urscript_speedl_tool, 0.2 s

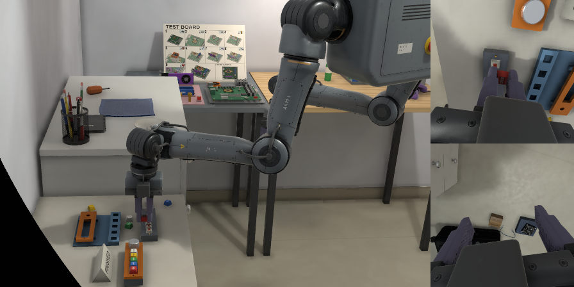R 244 768 1941, 0 100 0, 85 0 52, 94. L -158 774 1383, 0 100 1, -100 0 -6, 17. Base. Camera 1641, 1 37 93, 100 -4 0

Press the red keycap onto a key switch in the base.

speedl(in_tool([0.000, 0.000, 0.000, 0.00, 0.00, 0.00]), a=5) # right
rq_move(0) # right
speedl(in_tool([-0.003, -0.055, 0.047, -0.01, 0.04, -0.36]), a=5) # left
rq_move(255) # left
set_base([0.000, 0.000, 0.00])
